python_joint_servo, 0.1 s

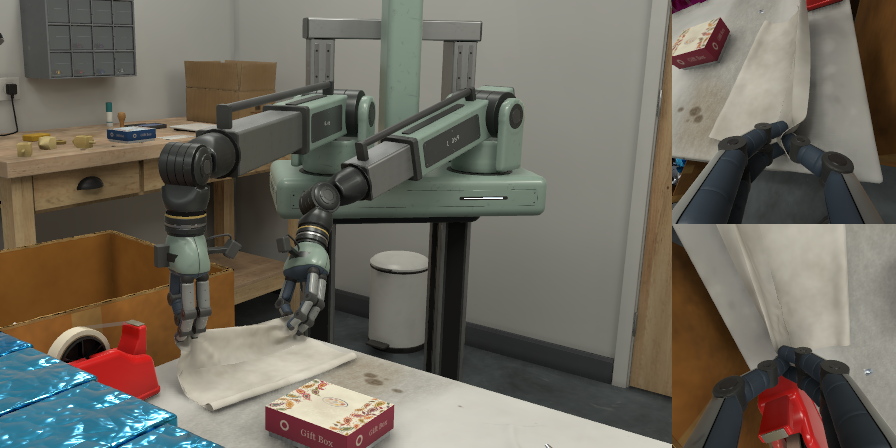R joints 25 89 266 -1 -88 -51, 673 -469 833, 1 -2 -100, 90 44 0, 0, tips 0 -3 144, 12 2 146, -12 4 147. L joints -52 75 110 -33 -42 113, 520 -296 780, 64 -24 -73, -63 -71 -32, 0, tips 0 4 145, 12 -4 147, -12 -2 147. Torso joints 583. Camera 1799 -410 1259, -96 14 -23, 14 99 2
right.servo_j([0.442, 1.549, 0.266, -0.013, -1.528, -0.898])
right.gripper.move(0.000)
right.move_thumb(0.000, -0.003, 0.144)
right.move_index(0.012, 0.002, 0.146)
right.move_middle(-0.012, 0.004, 0.147)
left.servo_j([-0.914, 1.315, 0.110, -0.577, -0.726, 1.967])
left.gripper.move(0.000)
left.move_thumb(0.000, 0.004, 0.145)
left.move_index(0.012, -0.004, 0.147)
left.move_middle(-0.012, -0.002, 0.147)
torso.move(0.583)

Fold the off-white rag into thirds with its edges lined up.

right.servo_j([0.439, 1.550, 0.268, -0.012, -1.529, -0.904])
right.move_thumb(0.000, 0.025, 0.123)
right.move_index(0.012, -0.022, 0.131)
right.move_middle(-0.012, -0.022, 0.131)
left.servo_j([-0.875, 1.329, 0.101, -0.447, -0.674, 1.857])
left.move_thumb(0.000, -0.029, 0.122)
left.move_index(0.012, 0.024, 0.130)
left.move_middle(-0.012, 0.025, 0.130)
